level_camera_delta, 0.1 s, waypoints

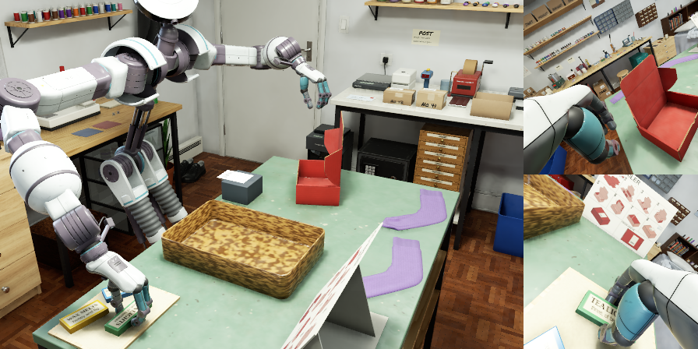R -319 814 985, 1 100 -1, 89 -1 -46, 40, tips 21 19 154, 30 78 155, 6 79 155. L 215 567 1965, 10 98 -17, -83 18 53, 20, tips 21 -38 153, 30 -78 154, 6 -79 154. Base. Camera 843, 0 41 91, 100 0 0

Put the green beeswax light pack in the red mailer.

R523424524499500499485t501522496i500488496m500495497 L501499500500500500501t500500500i500500500m500500500 B500500500
